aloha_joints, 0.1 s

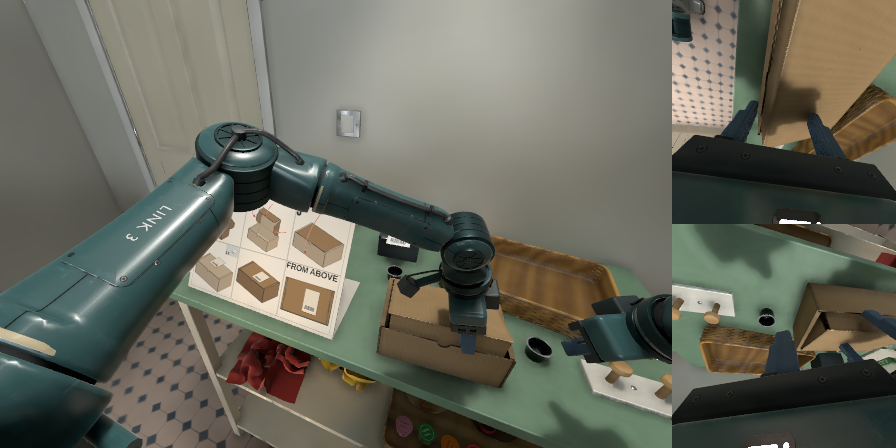R joints 114 57 -118 120 78 -56 41, 477 -203 146, 43 17 -89, -43 90 -4, 0. L joints 105 9 -113 89 96 -55 -5, 489 -60 113, 22 -23 -95, 97 11 19, 70. Torso joints 406. Base. Camera 112 34 508, 79 33 -51, 38 -92 0
[1.836, 0.153, -1.967, 1.559, 1.672, -0.954, -0.092, 0.64, 1.989, 0.995, -2.068, 2.098, 1.353, -0.978, 0.718, 0.00, 0.406, 0.000, 0.000, 0.000]

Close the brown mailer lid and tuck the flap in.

[1.758, 0.154, -1.899, 1.429, 1.839, -1.049, -0.260, 0.63, 1.985, 0.976, -2.055, 2.028, 1.460, -0.979, 0.493, 0.00, 0.406, 0.000, 0.000, 0.000]
